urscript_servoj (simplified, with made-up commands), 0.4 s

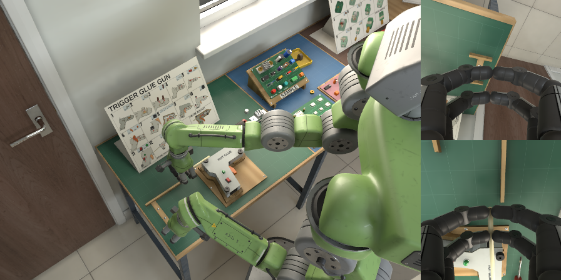R joints -16 5 66 16 33 -104 79, 549 -61 843, 0 0 -100, 87 -50 0, 1, tips 18 -9 130, 18 8 130, -18 8 131, -18 -9 131. L joints -7 -37 64 79 35 -103 -66, 473 137 881, 33 -9 -94, 27 96 0, 0, tips 18 9 129, 18 -6 128, -18 -7 129, -18 6 129. Torso joints 754. Base. Camera 192 529 2009, 22 -54 -81, -93 -38 0
right: servoj([-0.2812, 0.0828, 1.1514, 0.2707, 0.5691, -1.8161, 1.3722])
right: rq_move(253)
right: set_thumb([0.018, -0.009, 0.130])
right: set_index([0.018, 0.008, 0.130])
right: set_middle([-0.018, 0.008, 0.131])
right: set_ring([-0.018, -0.009, 0.131])
left: servoj([-0.1254, -0.6448, 1.1120, 1.3712, 0.6117, -1.7972, -1.1508])
left: rq_move(255)
left: set_thumb([0.018, 0.009, 0.129])
left: set_index([0.018, -0.006, 0.128])
left: set_middle([-0.018, -0.007, 0.129])
left: set_ring([-0.018, 0.006, 0.129])
set_torso([0.754])
set_base([0.000, 0.000, 0.0000])

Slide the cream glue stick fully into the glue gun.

right: servoj([-0.2828, 0.0986, 1.1371, 0.2647, 0.5679, -1.8122, 1.3718])
right: rq_move(255)
right: set_thumb([0.018, -0.003, 0.126])
right: set_index([0.018, -0.003, 0.123])
right: set_middle([-0.018, -0.003, 0.123])
right: set_ring([-0.018, 0.004, 0.123])
left: servoj([-0.1198, -0.6356, 1.1086, 1.3626, 0.6130, -1.7957, -1.1559])
left: set_thumb([0.018, -0.001, 0.123])
left: set_index([0.018, 0.007, 0.119])
left: set_middle([-0.018, 0.006, 0.119])
left: set_ring([-0.018, -0.007, 0.119])
set_base([0.000, -0.001, -0.0006])
